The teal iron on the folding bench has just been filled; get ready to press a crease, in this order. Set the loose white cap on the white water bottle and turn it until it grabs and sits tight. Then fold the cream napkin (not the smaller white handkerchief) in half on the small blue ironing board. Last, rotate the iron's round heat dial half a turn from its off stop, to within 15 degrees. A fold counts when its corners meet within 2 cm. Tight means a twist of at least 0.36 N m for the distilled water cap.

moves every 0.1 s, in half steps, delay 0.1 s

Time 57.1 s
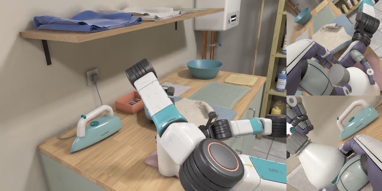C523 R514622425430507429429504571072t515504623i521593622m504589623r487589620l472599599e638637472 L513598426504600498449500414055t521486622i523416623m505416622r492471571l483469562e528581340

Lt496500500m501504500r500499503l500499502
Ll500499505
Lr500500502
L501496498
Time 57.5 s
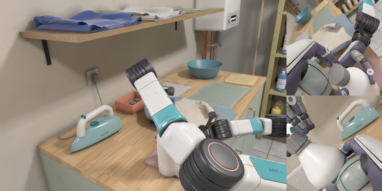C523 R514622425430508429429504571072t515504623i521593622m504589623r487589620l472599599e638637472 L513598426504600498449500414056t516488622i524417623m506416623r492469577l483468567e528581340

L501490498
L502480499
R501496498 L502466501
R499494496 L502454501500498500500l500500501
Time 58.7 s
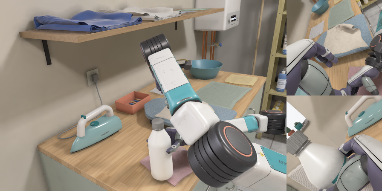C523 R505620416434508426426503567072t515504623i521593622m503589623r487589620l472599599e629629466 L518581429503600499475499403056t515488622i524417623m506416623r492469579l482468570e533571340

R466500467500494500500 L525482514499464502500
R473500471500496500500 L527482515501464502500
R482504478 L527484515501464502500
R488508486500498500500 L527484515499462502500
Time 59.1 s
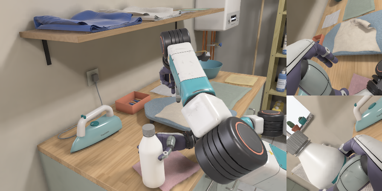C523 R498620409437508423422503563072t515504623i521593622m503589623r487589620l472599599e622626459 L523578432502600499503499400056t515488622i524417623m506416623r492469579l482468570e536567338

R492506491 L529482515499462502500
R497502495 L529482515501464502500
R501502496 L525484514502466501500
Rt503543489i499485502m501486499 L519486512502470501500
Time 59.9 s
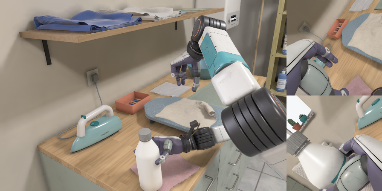C523 R495622406438508422422503562072t515504623i521593622m504589623r487589620l472599599e620627456 L533572438500600500549500413056t515488622i524417623m506416623r492469579l482468570e547553340

hold
hold
R499498498
R497496497
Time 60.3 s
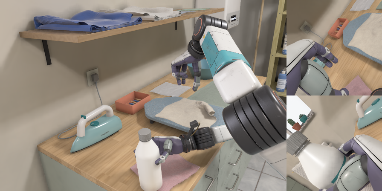C523 R495622406438509422422503562072t515504623i521593622m504589623r487589620l472599599e620626456 L533572438500600500549500413056t515488622i524417623m506416623r492469579l482468570e547553340

R494496494499498502500
R492494491
R492496491500498500500
R492500493500498500500
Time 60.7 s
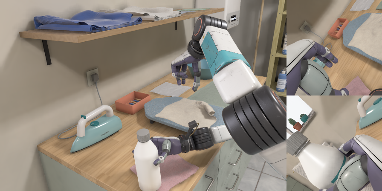C523 R494622406439508422421502562072t515504623i520593622m504589623r487589620l472599599e619626455 L533572438500600500549500413056t515488622i524417623m506416623r492469579l482468570e547553340

R494502494
R495502496500498500500
hold
hold
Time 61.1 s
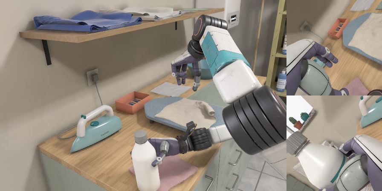C523 R492622405440509421420502561071t515504623i521593622m504589623r487589620l472599599e618623453 L533572438500600500549500413056t515488622i524417623m506416623r492469579l482468570e547553340

hold
R501502498t500523497i500492501m501493499r500497500 Lt500497500i500506500m500503500
Rt499500500i499500500m499500500r499500500 Lt500495500i500507500m500505500
Rt500499500i500501500m500501500r500501500 Li500507500m500505500
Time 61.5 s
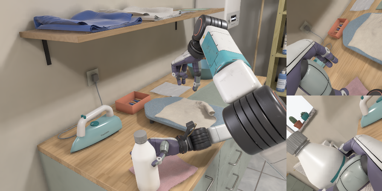C523 R492622404440509420420502560072t516504623i521594622m504589623r487589620l472599599e618623453 L533572438500600500549500413054t515487622i524418623m506417623r492469579l482468570e547553340

Lm500505500
Rt500501500m500501500r500501500 Lm500504500
Ri500501500m500501500r500502500 Lt499499500
Rt499497500i499504499m500505500r500505500 Lt499498500
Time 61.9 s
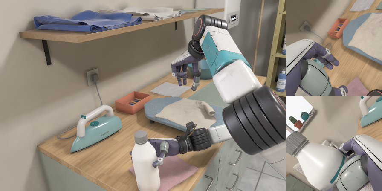C523 R492623404440509420420502560077t516500623i521595622m504591623r487590620l472599599e618624453 L533572438500600500549500413043t516483622i524425623m506423623r492469579l482468570e547553340

Rt499493499i500508498m500508500r500507500l500501500 Lt500499499m500501500
Rt499490499i500508498m500511500r500511500l500502499 Lt501490498i499506500m500506499r500501497l500500498
Rt499491499m500510499r501510500 Lt500499500i500499500m500501500r500500499l500500501
Rt500495500i500501500r501507499 Lt500492499i499503500m500503499r500500498l500500499
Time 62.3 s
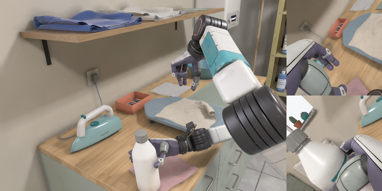C523 R492623404440509420420502560093t515492622i521603619m504600623r487601620l472601599e618624453 L533572438500600500549500413034t516477621i524428623m506428622r492469578l482468569e547553340

Rt500499500 Lt499503501i500497500m500497501r500499500l500500502
hold
hold
Lt500502500m500499500
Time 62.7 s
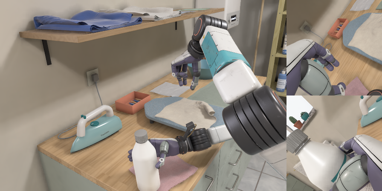C523 R492623404440509420420502560093t515490622i521603619m504605623r488605619l472601598e618624453 L533572438500600500549500413037t515478622i523426623m506426623r492468578l482468570e547553340

hold
hold
R502498501
R506498506
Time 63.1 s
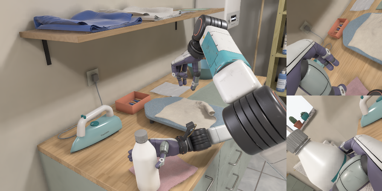C523 R492623404440509420420502560093t515490622i521603619m504605623r488605619l472601598e618624453 L533572438500600500549500413039t515480622i523425623m506425623r492468578l482468571e547553340

R512496516
R521494527
R531492537
R536490545
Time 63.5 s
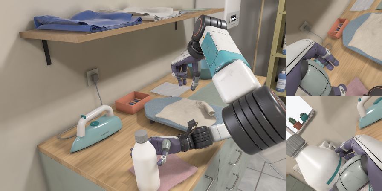C523 R495622408440509421421502561093t515490622i521603619m504605623r488605619l472601598e620624456 L533572438500600500549500413040t515480622i523425623m506425623r492468578l482468571e547553340

R541490550500500500500 L500500500
R549484553506502500500
R557474553513504500500
R563466553517506499500
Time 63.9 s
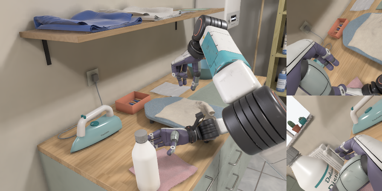C523 R504620419439510421421501561093t515490622i521603619m504605623r488605619l472601598e629622467 L533572438500600500549500413040t515480622i523425623m506425623r492468578l482468571e547553340

R570462553522508496500
R575458555525510495500
R577458555526510498500e578426545
R577460555528510496500e577422534
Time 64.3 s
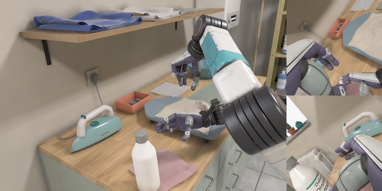C523 R521611433434525430426492567093t515490622i521603619m504605623r488605619l472601598e648607482 L533572438500600500549500413040t515480622i523425623m506425623r492468578l482468571e547553340

R575464555528510496500e578426526
R573472554530510497500
R572482558531512495500 L500500500
R572484560533512495500 L500502500504500501500
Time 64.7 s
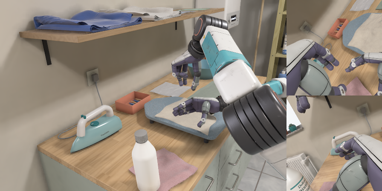C523 R536605444430539441431480569093t515490622i521603619m504605623r488605619l472601598e662596486 L533572438500600500549500413040t515480622i523425623m506425623r492468578l482468571e547553340

R570488557533512495500 L500506500508502502500
R568492559533514495500e573458500 L499514502511504505500
R568492559533514495500 L501526504519506508500
R568494559533512494500 L503534505526506510500
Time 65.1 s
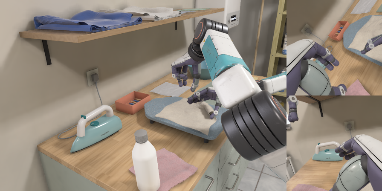C523 R551603458426554461437465569093t515490622i521603619m504605622r488605619l472601598e679587488 L533574439498600505547505412040t515480622i523425623m506425623r492468578l482468571e546556338

R563500559533512494500 L503540505529508513500
R558508557533512495500 L505544504533510514500
R551516560535514496500e551502499 L504546507534512513500
R543526564535514496500e542510500 L503548511534512513500
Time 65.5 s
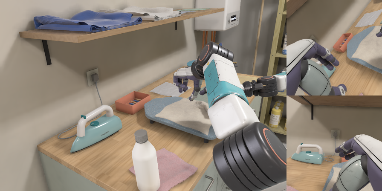C523 R567604473425565486443448563093t515490622i521603619m504605622r488605619l472601598e697584487 L533583441489595530539532414040t515480622i523425623m506425623r492468578l482468571e538572326

R541530563533514495500e539514502 L501546511533512514500
R542532561531514495500 L501546509533510514500
R540530560533514495500e536534507 L501546509534510513500
R534530554530512497500e531566516 L502544507530510511500
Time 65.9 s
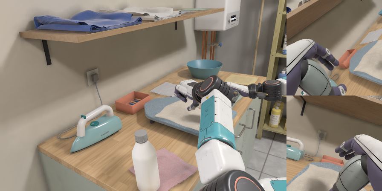C523 R575610487427568508447436556093t515490622i521603619m504605622r488605619l472601598e703587487 L533592444484584552529554421040t515480622i523425623m506425623r492468578l482468571e531588322

R526524544524508497500e523606520 L502536507524508511500
R523520534520508498500e516626517 L501528504520506510500
R519514527515506498500e506612508 L501520502515504507500
R513510519511504499500e504582501 L500516500511502504500
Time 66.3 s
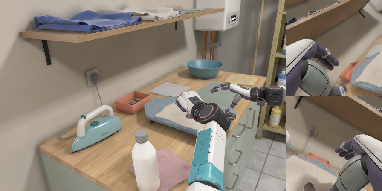C523 R583616498431566528449427545093t515490622i521603619m504605622r488605619l472601598e709613491 L534601447482570570518572433040t515480622i523425623m506425623r492468578l482468571e526618323

R507504511e502542499
hold
hold
hold
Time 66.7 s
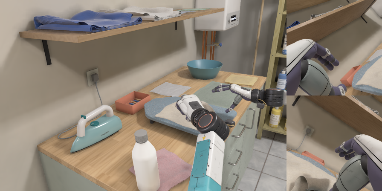C523 R584617501431565531449426543093t515490622i521603619m504605622r488605619l472601598e710618491 L534602447481567572517575436040t515480622i523425623m506425623r492468578l482468571e526623324

hold
L500498500
R496500499 L497500497
hold
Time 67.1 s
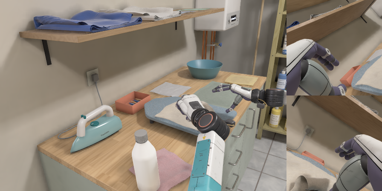C523 R584617500431565531449426544093t515490622i521603619m504605622r488605619l472601598e710618491 L534602447481567572517574435040t515480622i523425623m506425623r492468578l482468571e526622324

R499498498 L499500498
hold
hold
hold
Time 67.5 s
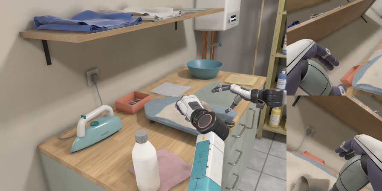C523 R583617500431565531449426544093t515490622i521603619m504605622r488605619l472601598e709618491 L533602446481567572517574435040t515480622i523425623m506425623r492468578l482468571e526624324

R502500501e498508499 L502500501
R502502501e501518498
Re493526496
Re494532494 Le504494495
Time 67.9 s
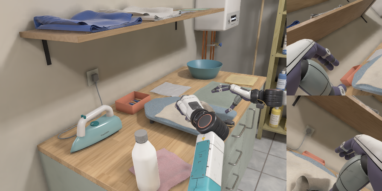C523 R583618500431565531449426544093t515490622i521603619m504605622r488605619l472601598e709620491 L534602447481567572517574435040t515480622i523425623m506425623r492468578l482468571e526623324

Re491540489 Le504492495
R500500500e488546484 L500500500e506494495
Re486552477 Le506496495
Re484554472 Le507494496
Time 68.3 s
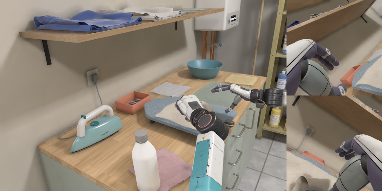C523 R583618501431566531449426544093t515490622i521603619m504605622r488605619l472601598e707628488 L533602447481567572517574435040t515480622i523425623m506425623r492468578l482468571e527622323

Re483554466 L501500498e508494494
Re483550461 Le508494494
R501502502e481544459 Le507492496
Re482538457 Le509492497
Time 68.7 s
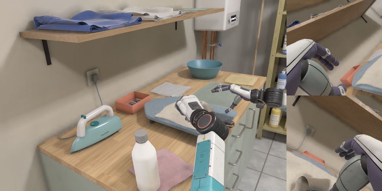C523 R583618500431566531449426544093t515490622i521603619m504605622r488605619l472601598e704639481 L533602447481567572517575436040t515480622i523425623m506425623r492468578l482468571e529620322

Re484530457 Le510494495
Re485522460 Le510494495
R500500500e488514463 Le510496495
Re489508467 L502498499e509496497
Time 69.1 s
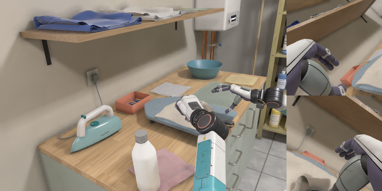C523 R583618500431566531449426544093t515490622i521603619m504605622r488605619l472601598e700647470 L533602447481567572517574435040t515480622i523425623m506425623r492468578l482468571e532619321

R499498498e490506472 L501498498e509496497
Re493504477 Le507498496
L501498498
R502496499e497500491 Le502496499
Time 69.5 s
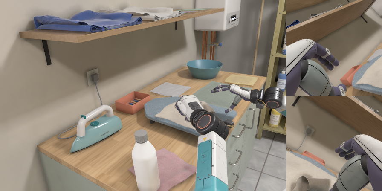C523 R583618500431565531449426544093t515490622i521603619m504605622r488605619l472601598e698648465 L533602447481567572517574435040t515480622i523425623m506425623r492468578l482468571e533618320

R502496499e498498493
hold
R498500499
hold
